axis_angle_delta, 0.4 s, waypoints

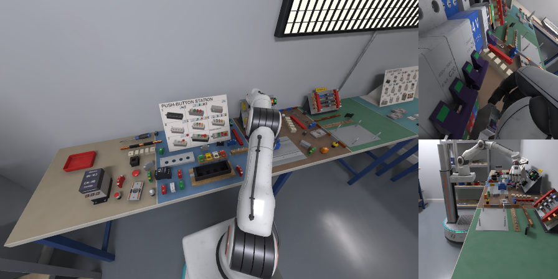R 669 -504 898, 1 0 -100, -14 -99 0, 60, tips 22 11 176, 21 122 178, 9 62 105, -14 57 94, -30 55 84. Base. Head -19 45. Camera 19 128 1588, 67 -23 -71, -32 -95 0

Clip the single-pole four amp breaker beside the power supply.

position: 0.0 0.0 0.0; rotation: 0.09 0.10 0.99 0.5; gripper: 5.1; thumb: -0.1 0.4 0.0; index: 0.1 -0.8 0.0; middle: 0.0 0.0 0.0; ring: 0.0 0.0 0.0; little: 0.0 0.0 0.0
base: 0.0 0.0 0.0
head: 0.1 0.0
